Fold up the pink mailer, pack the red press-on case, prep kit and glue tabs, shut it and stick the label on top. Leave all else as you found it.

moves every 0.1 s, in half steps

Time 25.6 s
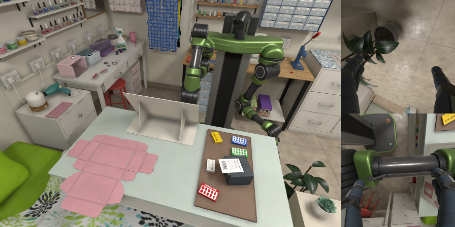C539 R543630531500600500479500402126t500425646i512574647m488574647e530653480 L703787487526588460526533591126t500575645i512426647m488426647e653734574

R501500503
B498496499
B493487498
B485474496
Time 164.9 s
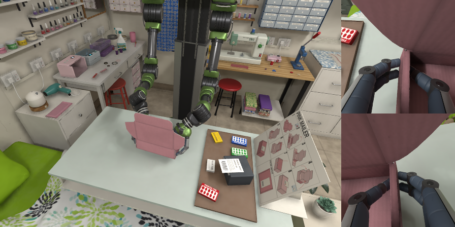C539 R461691424476571434406500535004t500485642i512506645m488506643e468654553 L512691405477573436406500534003t500518644i512498643m488497641e565657518

Lt500485495i500527480m500510495 B514538485
B511530489
B508520492
B504510496
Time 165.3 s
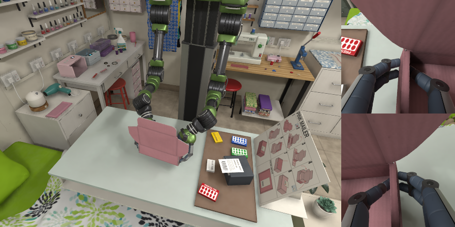C539 R465691416473571434408500538004t500485642i512506645m488506643e477654546 L516691396475573437407500537004t500518644i512498643m488497641e572657507

Rt500513495i500478487m500482489
hold
hold
hold
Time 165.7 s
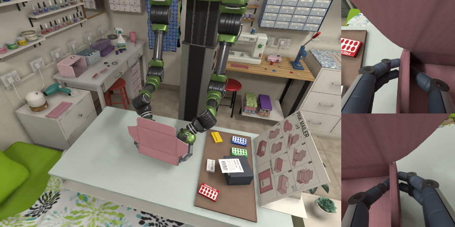C539 R464690417473570434408501538004t500485642i512506645m488506643e477654546 L515690396475573436407500537004t500518644i512498643m488497642e573657507

hold
R507498498
R504508499e500508494 L497508503e499510497
R504524501e500526494 L496524505e499528497
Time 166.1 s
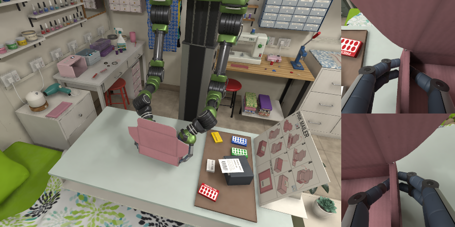C539 R465691416473570434408500538004t500485642i512506645m488506643e477654545 L516691395475573437407500537004t500518644i512498643m488497642e573658507

R504542501e500542494 L496542505e499544497
R504548501e500550494 L497548503e497550497
R504542499e500544494 L497542501e497546497
R504524499e499528496 L497526503e497528497
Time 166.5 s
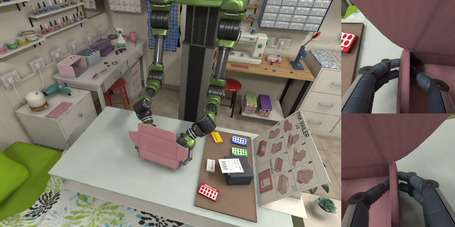C539 R464699416473571434408500538004t500485642i512506645m488506643e477662545 L516699396475573437407500537004t500518644i512498643m488497642e573665507

L497508503
hold
Lt500485494i500526481
hold
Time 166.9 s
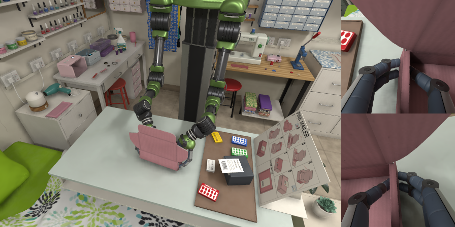C539 R465700416473570434408500538004t500485642i512506645m488506643e477664545 L516700396475573436407500537004t500518644i512498643m488497642e573667507

hold
R500510500 L493512502
R497522501500500500500 L489524501500502500500
R497522501t500512496 L489522501
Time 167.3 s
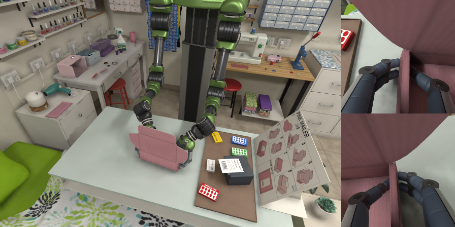C539 R464702416473570434408500538004t500485642i512506645m488506643e477664545 L515702396475573437407500537003t500518643i512498643m488497641e573667507

hold
hold
L496498505
hold
hold
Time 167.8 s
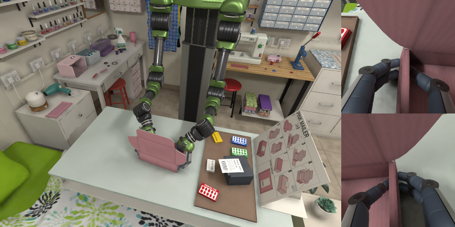C539 R464704416473571434408500538004t500485643i512505645m488506643e477664545 L515704395475573437407500538003t500518643i512497644m488497641e572667506

R502500501500486500500 L497498503497514501500
R502500501497474501500 L497500503497526501500
R502500501496464501500 L497502501497536501500
R501500503496462501500 L496502501497540501500
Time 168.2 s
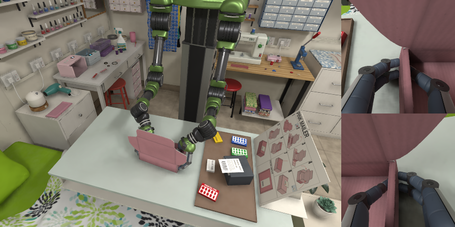C539 R463704416480570431404500528004t500484643i512506645m488505642e475663545 L515704395467573440412500548003t500518643i512497644m488498641e573666504

R502502501496460501500i500477486m500484491 L497504503497540503500m500508496
R504502501496462501500 L497506503495540503500
R504502501491466501500t500515494m500487492 L496508505492536506500t500484493i500529480m500506497
R506504502485472501500 L496510505489530509500t500483493m500504498
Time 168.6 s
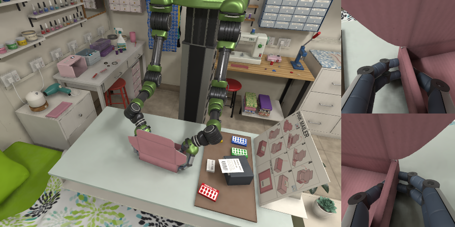C539 R463704416495567426400501508005t500483644i512507645m488502641e471661542 L515704395454570446424500565005t500519644i512495644m488500640e574663498

R508508502480480502500 L494514506486520512500i500527483m500503499
R508512502479488502500 L494518506483512514500
R506520502480492502500i500473484m500488493 L496526507485510514500t500479489i500521491m500506498
R506528502480492502500 L496534507486512512500
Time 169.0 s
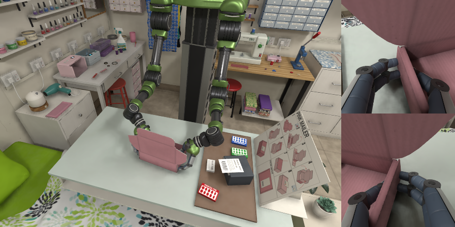C539 R463703417497561421400501504006t500483644i512509645m488504641e471662544 L515704395448564444426500567005t500518644i512493645m488498641e575663498

R506530502t500520489i500479490m500490497 L496536505
R506528502
L499532504489514507500
hold
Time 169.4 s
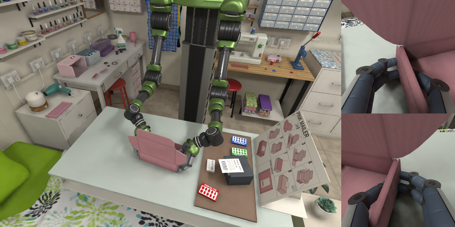C539 R463704416496560420400501505005t500484643i512509646m488504642e471662544 L514704395448564443426500567005t500517643i512491646m488497642e575663498

hold
R503530503486486504500t500517491i500480491m500491496 L499534504489514509500t500484492i500521490m500507497
R503532503484486503500t500512494i500484493m500495498 L499538504486514510500t500489495i500517493m500503499
R503536503482486503500t500508496i500487495m500498499 L501542504486514512500t500493497i500515495m500501500
R503538503482488503500t500505498i500489496m500499501 L501544504486514512500t500495498i500513496m500499501
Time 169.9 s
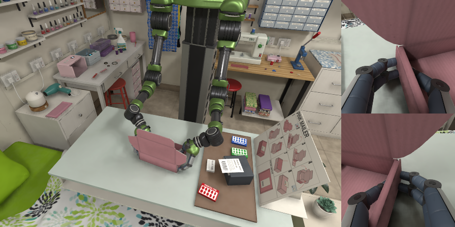C539 R464704416497559419400501504006t500485643i512511646m488506642e471662544 L514704395447562442426500567006t500517642i512491646m488496642e575664499

R503540503t500503499i500489497m500500501 Lt500497499i500512496m500498501
Rt500502500i500490497m500500501 Lt500499500i500511497m500498502
Rt500501500i500490497m500500501 Lt500500501i500511497m500498502
Rt500501500i500490497m500501501 Li500510497m500498501
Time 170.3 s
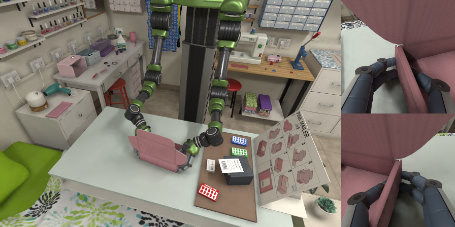C539 R464704416497557418400500504009t500484643i512512647m488508644e471662544 L514705395447560441426501567010t500518643i512489647m488492644e575664499

Rt500499500i500491497 Lt500500501
Li500510497m500499500
hold
Lt500500499m500499500
R501534504496492501500 L501536503495510503500
R501522503508498501500 L501526503504504495500
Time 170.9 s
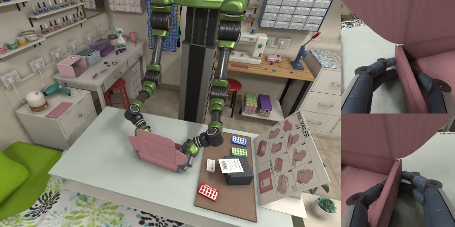C539 R464704416497559419400501505011t500482643i512512646m488509645e471662544 L514705395448563442426500567013t500520643i512489647m488491644e575664499

R504514501515508500500 L499516504511494491500t500499500
R504506499515520500500i500492498 L495508503511482491500i500509497
R507502498513530500500 L494504505511470491500
R509500499513538500500m500501500 L494502506511462491500i500507498m500498502
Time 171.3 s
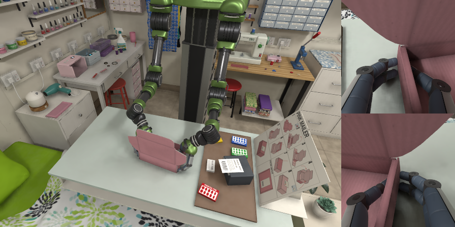C539 R464705416487568428402501518009t500483643i512510646m488508644e473663544 L514706395460571442418500557010t500520643i512492646m488492643e574665500

R508500501509534499500t500501500i500493498m500500501 L493502508511466493500
Rt500501500m500499500 Lt500499500i500508498m500500501
Rt500501500i500493498 Lt500498500
R504502501500502500500t500501500i500492498
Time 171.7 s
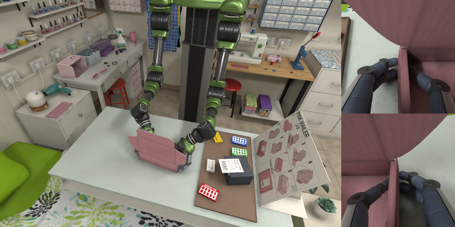C539 R464705416479570432405500530008t500483643i512509646m488509645e476663544 L514705395469574440411500546009t500518643i512493646m488491644e572666503

Li500508498m500502500
Rt500502500m500498500
Li500506498m500501500
L499504504i500502499
Rt500501500m500498499 L497502503t500501500i500499500m500498500
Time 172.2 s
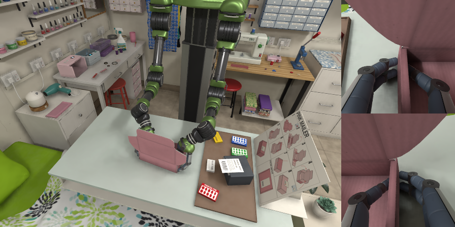C539 R464705416478570432405500531007t500484643i512509647m488508645e476663545 L514705395469574440411500546009t500518643i512492647m488492645e572666503

R504502501 Lt500503500i500498499m500497500
L499496504t500504500i500497499m500495500
Rt500503499i500492497m500497499 L499482508497500501500t500505500i500497499m500495500
L501462511492500504500t500513501i500480499m500481501
